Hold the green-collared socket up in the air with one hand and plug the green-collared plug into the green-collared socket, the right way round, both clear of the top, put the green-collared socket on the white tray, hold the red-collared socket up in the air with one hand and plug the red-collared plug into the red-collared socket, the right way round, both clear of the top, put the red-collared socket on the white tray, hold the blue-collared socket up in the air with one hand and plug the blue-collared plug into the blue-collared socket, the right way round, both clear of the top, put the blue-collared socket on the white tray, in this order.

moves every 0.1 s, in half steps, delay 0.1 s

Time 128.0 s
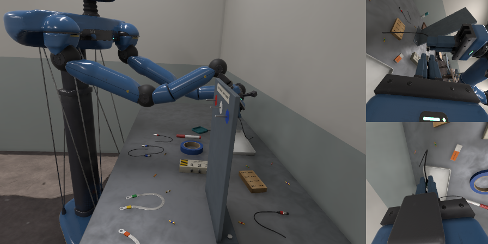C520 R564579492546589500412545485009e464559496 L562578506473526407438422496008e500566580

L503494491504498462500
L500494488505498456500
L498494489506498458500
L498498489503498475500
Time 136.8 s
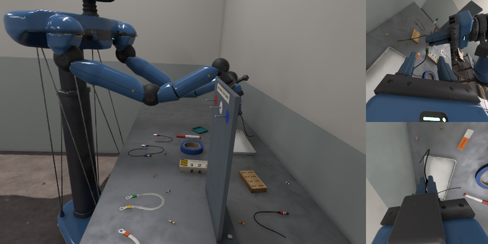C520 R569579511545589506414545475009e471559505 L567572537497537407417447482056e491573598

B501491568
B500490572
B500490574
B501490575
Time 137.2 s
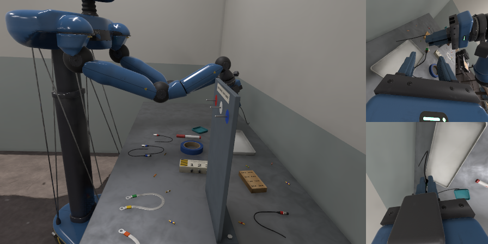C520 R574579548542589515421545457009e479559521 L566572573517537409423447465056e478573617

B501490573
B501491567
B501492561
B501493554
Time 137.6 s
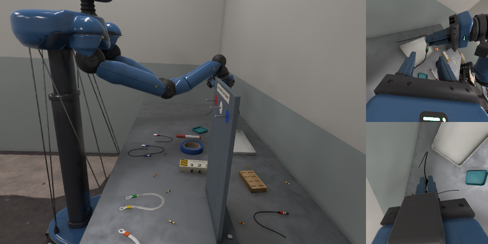C520 R570579586538589524433545441009e484559539 L557572608536537414432447449056e463573632

B500495543
B500496532
B500497521
hold
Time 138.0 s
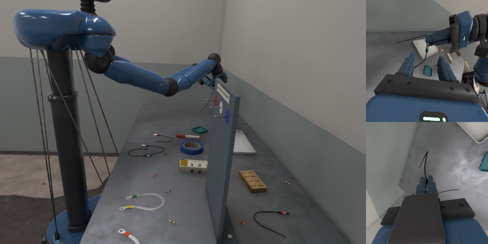C520 R564579607535589529440545433009e484559548 L549572627546537419439447441056e454573638

hold
hold
hold
hold
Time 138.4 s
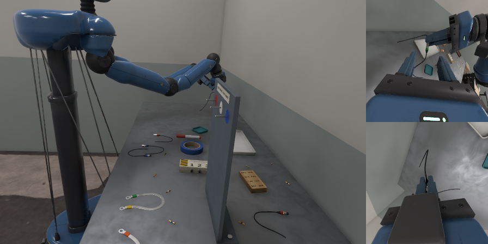C520 R564579607535589529441545433009e484559548 L549572628547537420439447440056e454573638

hold
hold
hold
hold
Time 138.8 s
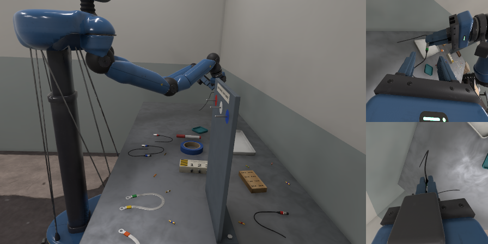C520 R564579607535589529441545433009e484559548 L548572628547537420439447440056e454573638

hold
hold
hold
hold
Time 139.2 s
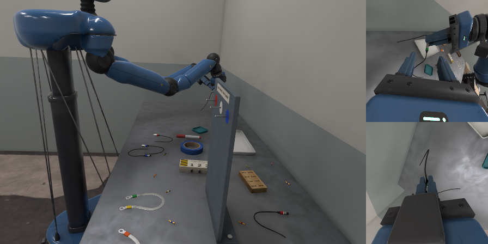C520 R564579607535589529441545433009e484559548 L548572628547537420439447440056e454573638

hold
hold
hold
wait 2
R501498483504510502500
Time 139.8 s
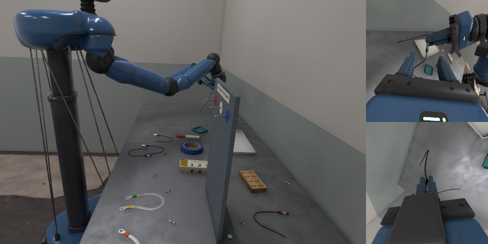C520 R564579607535589529441545433009e484559548 L548572628547537420439447440056e454573638

R505498463506524506500
R508502435509542511500
R510506412514556515500
R509516399514562517500
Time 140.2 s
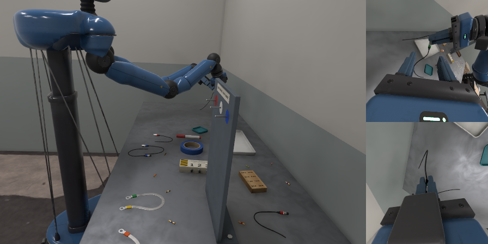C520 R565579597536590526424544452009e485565542 L548572628547537420439447440056e454573638

R508526397512562518500
R507538400509558521500
R505548401504554524500
R506562406497546525500
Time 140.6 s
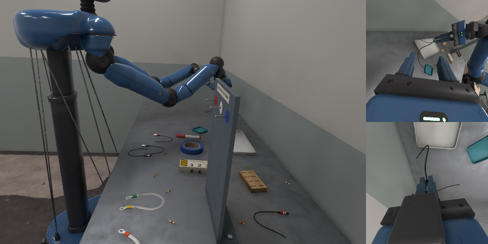C520 R567586575532593518406534495009e486572532 L548572628547537420439447440056e454573638

R507572412495540525500
R504582419491530527500
R500586426490522528500
R494576439490514525500
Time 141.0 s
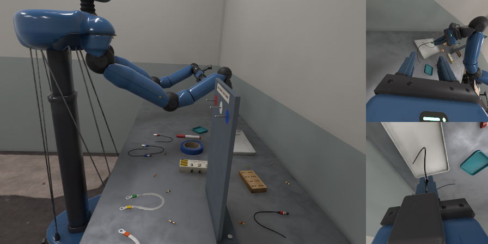C520 R568603555516599506403514521009e489572525 L548572628547537420439447440056e454573638

R493564452492508522500
R492544469495502515500
R494526483497500509500
R497510492
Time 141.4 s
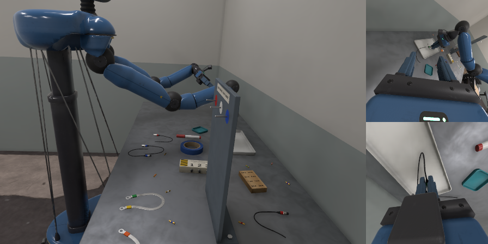C520 R566616546501600501403501526009e491571522 L549572628547537420439447440056e454573638

hold
R498500501500500500500
R498500501
hold
hold
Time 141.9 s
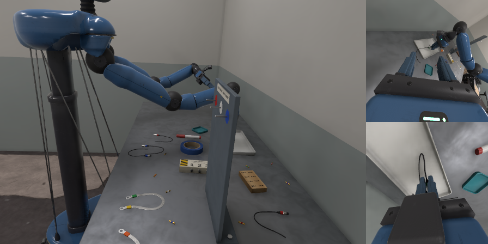C520 R566617546500600500403500526009e491571522 L548572628547537420439447440056e454573638

hold
hold
R508514497
R517532494500502500500
R519536493
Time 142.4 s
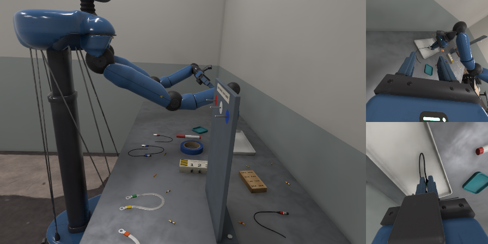C520 R567619545500600500403500526009e492569522 L548572628547537420439447440056e454573638

R519532493
R516526495
R511520495
R506514498
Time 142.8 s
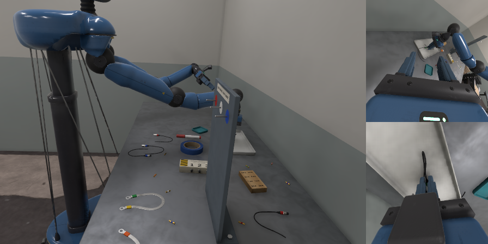C520 R571626544500600500404500527009e495564521 L549572628547537420439447440056e454573638

R502508499500500500517
hold
hold
hold
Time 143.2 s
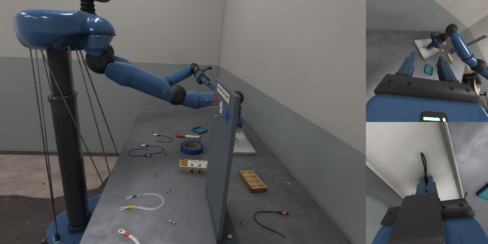C520 R572627544500600500404500527009e495563521 L548572628547537420439447440056e454573638

hold
hold
hold
hold
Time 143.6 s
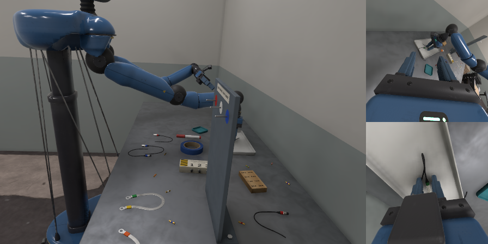C520 R572627544500600500404500527025e495563521 L548572628547537420439447440056e454573638

hold
hold
hold
hold
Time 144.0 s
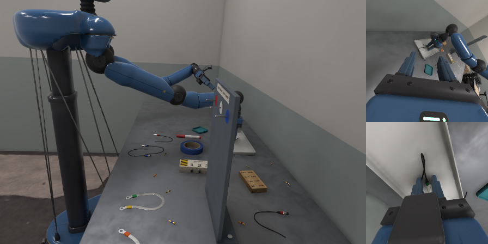C520 R572627544500600500404500527026e495563521 L548572628547537420439447440056e454573638

hold
R502480496500498500500
R507458488499490498500
R518442462497468492500
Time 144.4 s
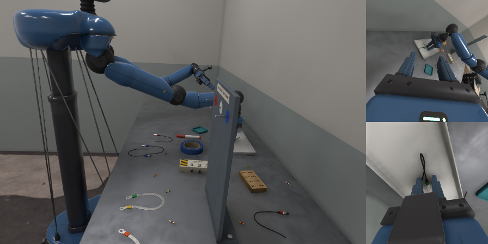C520 R572624543500600500403500525026e495563521 L548572628547537420439447440056e454573638

R528438432496446486500
R529450412492434484500
R527468402486428483530
R522482398480424484500
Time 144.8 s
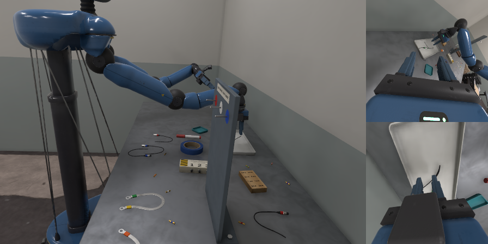C520 R578613528511599497402511483026e493570513 L548572628547537420439447440056e454573638

R518488395477424486500
R514490396474426489500
R509492396470426491500
R504494395467428493500
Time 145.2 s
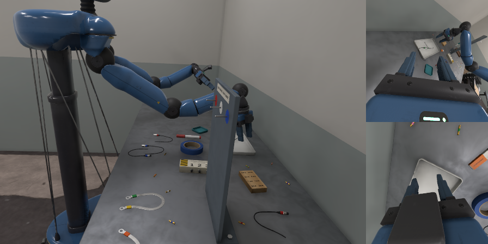C520 R581610504525596490429511430056e490578503 L548572628547537420439447440056e454573638

R504492395462430493500
R505492397459430496500
R504494400457430499500
R504494400453432504500
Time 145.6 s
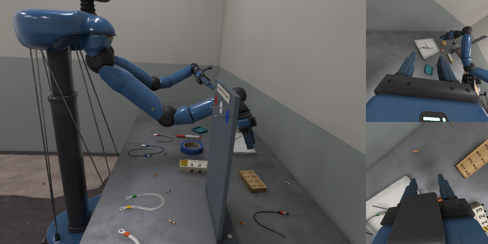C520 R582609481537591480476488404056e485584495 L548572628547537420439447440056e454573638

R504492400449434506500
R505494401447436510500
R506494403447438513500
R507496405444440517500
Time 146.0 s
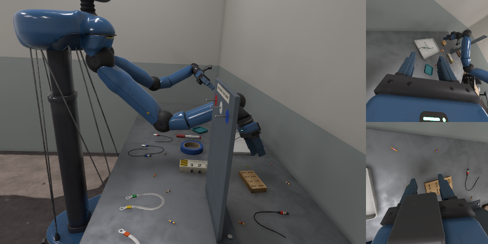C520 R584608459545583467526453416056e482586488 L548572628547537420439447440056e454573638

R509496406443442518500
R511498407440442522500
R512498409440444525500
R512498411440446529500
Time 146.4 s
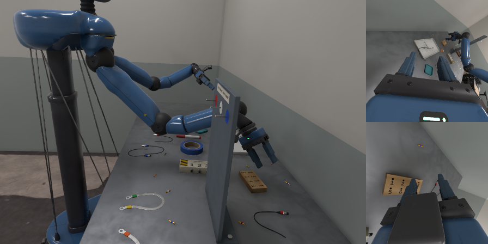C520 R586607438550573454564433463056e481586482 L548572628547537420439447440056e454573638

R512500416440446532500
R512504419438448533500
R509506418436450534500
R506512420437452538500
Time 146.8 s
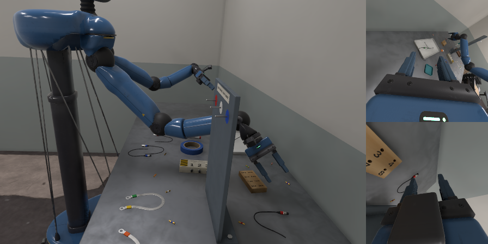C520 R588608419554562443583449523056e481584476 L548572628547537420439447440056e454573638

R503520427440456539500
R501530440448462534500
R500536455458470527500
R499534477473480517500
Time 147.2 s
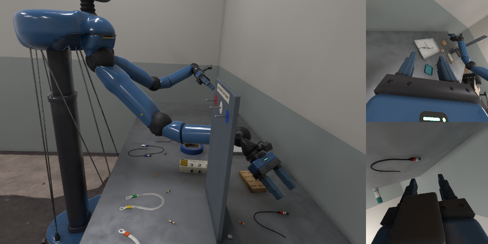C520 R589613404557552437578490562056e481582471 L548572628547537420439447440056e454573638

R498528494488490508500
R497516499
hold
R500500500
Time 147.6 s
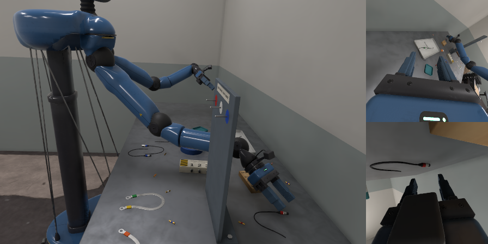C520 R588618402559550436573500568056e481582471 L548572628547537420439447440056e454573638

hold
hold
hold
R497512502501500502486
R494524502
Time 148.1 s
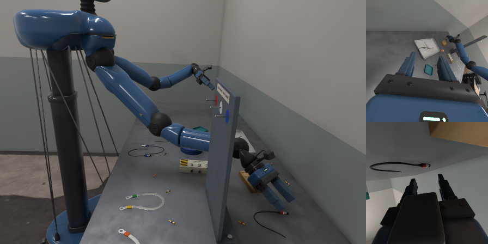C520 R588620402559550436573501568056e481582471 L548572628547537420439447440056e454573638

R496526500
R500522500
R500520500
R500516500
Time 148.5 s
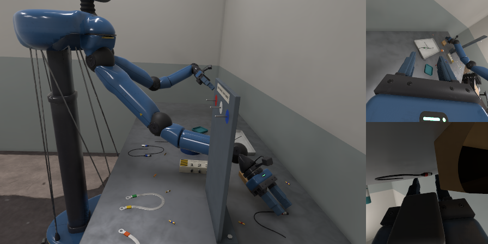C520 R588625402558550436573501568042e481581470 L548572628547537420439447440056e454573638

hold
hold
R500500500
R500500500502500499460
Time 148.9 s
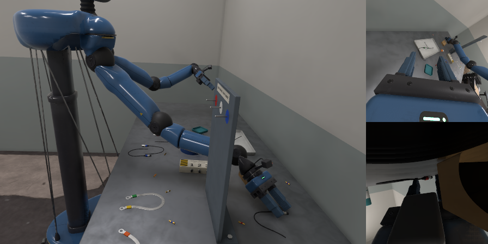C520 R588626402558550436573501568042e482581470 L548572628547537420439447440056e454573638

R500498500502500499460
R500498500500500500460
hold
R498500501500500500472
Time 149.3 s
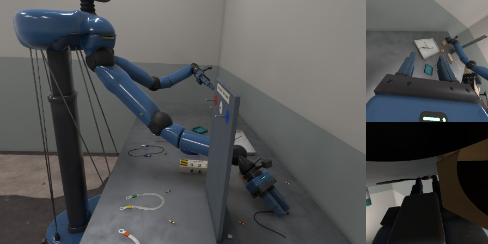C520 R588626402559551437573500568013e482581470 L548572628547537420439447440056e454573638

hold
hold
hold
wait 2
R502480499500502500500 L500504488505504497500
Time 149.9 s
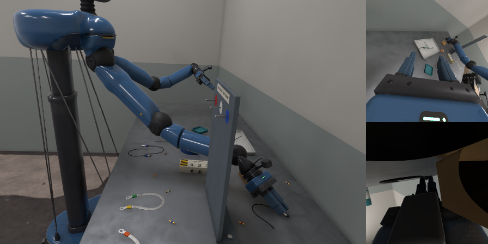C520 R588626402559551437573500568009e481581470 L548572628547537420439447440056e454573638

R506454501 L500512474512508492500
R514422517 L500520455519514485500
R521400536499498498500 L497526440526518481500
R527394556501496497500 L494528435529522479500
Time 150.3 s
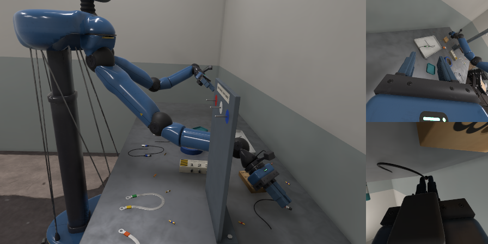C520 R590613405558550436574500568009e482582473 L548575620544542421431460440056e454576633

R528402573503494498500 L493528433529524479500
R527410582503492498500 L491528434529524479500
R525414591503490498500 L488528434530526476500
R522420597505490497500 L487528435530528476500
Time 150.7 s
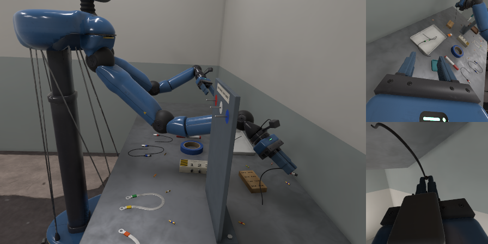C520 R595595419562550440571498571009e484581477 L547581607538552424418482446056e454579627

R519426602506490498500 L485526436528526477500
R513436608506490498500 L483524437528528477500
R507446614506488498500 L481524438530528476500
R503458619506486498500 L480524439530530476500
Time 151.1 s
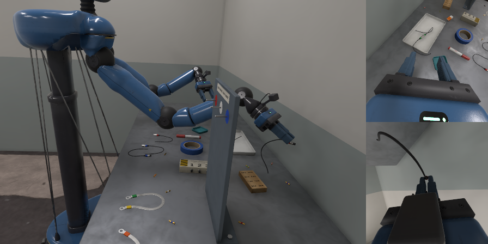C520 R600577445568552448564493577009e488579488 L543587591533563430406512467056e453585616

R497468624506486498500 L478524440528530477500
R490480625508486497500 L476522441527530475500
R484488627509486499500 L475520443527532475500
R479494626509486499500 L471518445527534475500
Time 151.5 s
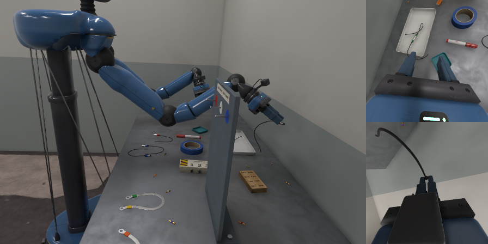C520 R599571469573553457556488582009e487581496 L539592580531571436406532491056e451588609

R473502624509486499500 L470516446527534475500
R468508623507484500500 L468516447527532475500
R462512622508484502500 L466514448529534474500
R455516618510484501500 L466512451530534476500
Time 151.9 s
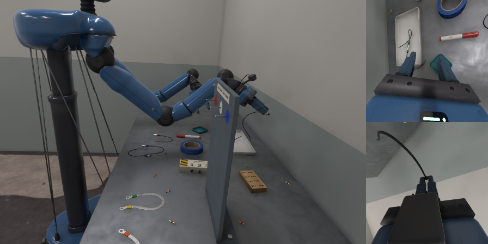C520 R593572501578555471545482587009e482586510 L532597566530578446418550527056e445593599

R451520612510484501500 L465510453526534478500
R454520599507486500500 L467510460523532480500
R461518580506490501500 L472506468520526483500
R473514553504492502500 L481504479514516489500
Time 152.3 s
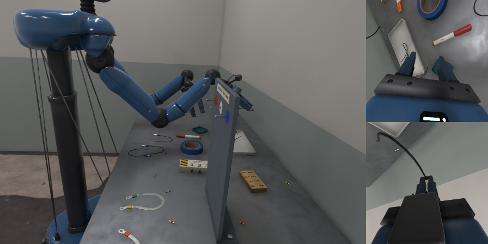C520 R582576524580557483536477591009e474592517 L524599556531583454437554556056e441596593

R482508531 L490502488507510493500
R491504513 L494500494
R498500504
L500500500500500500500
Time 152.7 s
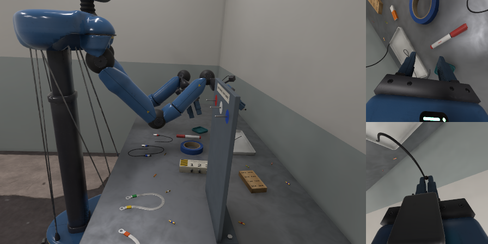C520 R579577530580558486533476591009e472593518 L522599554532584456444554562056e440597592

hold
hold
hold
hold
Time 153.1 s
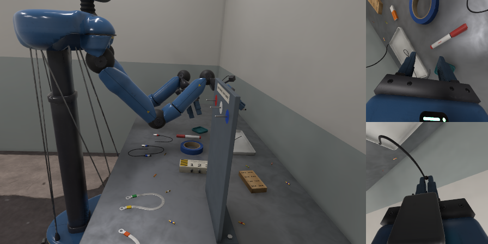C520 R579577530580558486533476591009e473593518 L522600554532584456444554562056e440597592

hold
R500496500 L500496500
R500488500e499490498 L500488500e500488500
R500476500e499476498 L500476500e500474500
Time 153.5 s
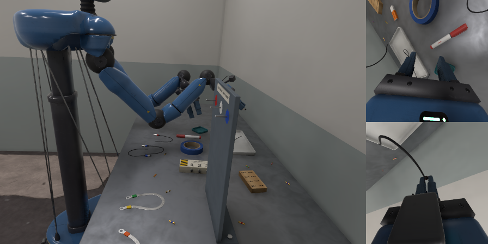C520 R579577530580558486533476591009e473592518 L522599554532584456444554562056e440596592

R497464499e499466498 L497464499e500464500
R497456499e502460499 L497456499e502460499
R500450500e503458501 L500450500e504456500
R500450500e503456501 L500452500e504456500
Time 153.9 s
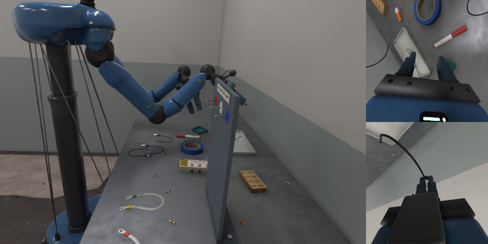C520 R579568530580558486533476591009e473583518 L522590554532584456444554562056e440587592

R500458500e500460500 L500456500e502458499
R500462500e499462498 L500460500e500460500
R500460500e499462498 L500460500e500460500
R498460501e499462498 L498462501e500460500
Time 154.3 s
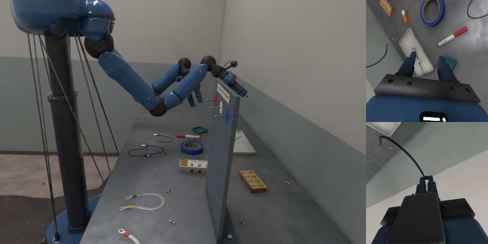C520 R579558530580558486533476591009e473574518 L522581554532584456444554562056e441578592

R498460501e499462498 L498460501e500460500
R500460500e499462498 L500458500e500460500
R499462498e499462498 L499462498e500460500
R499458498e499460498 L499460498e500460500
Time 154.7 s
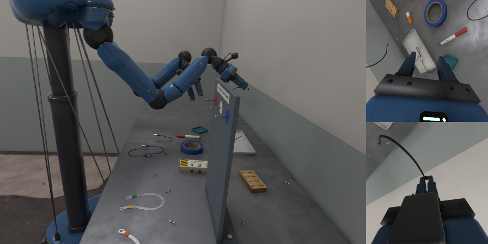C520 R579550530580558486533476591009e473565518 L522572554532584456444554562056e440569592

R500458500e499460498 L500460500e500460500
R500460500e499460498 L500460500e500460500
R498460501e499460498 L498460501e500460500
R498458501e499460498 L498458501e500460500
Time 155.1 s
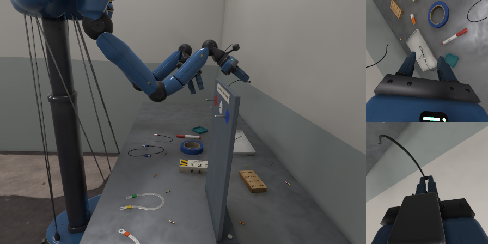C520 R579541530580558486533476591009e473556518 L522563554532584456444554562056e440560592

R500460500e499462498 L500460500e500460500
R500468500e496466498 L500468500e497462499
R500482500e493474497 L499480498e494472502
R500492500
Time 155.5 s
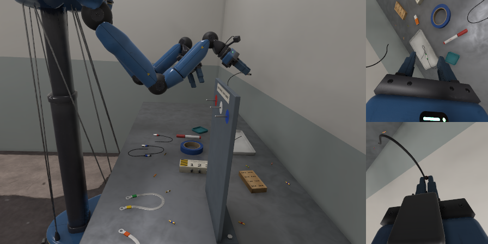C520 R579533530580558486533476591009e473548518 L522555554532584456444554562056e440553592

hold
hold
hold
hold
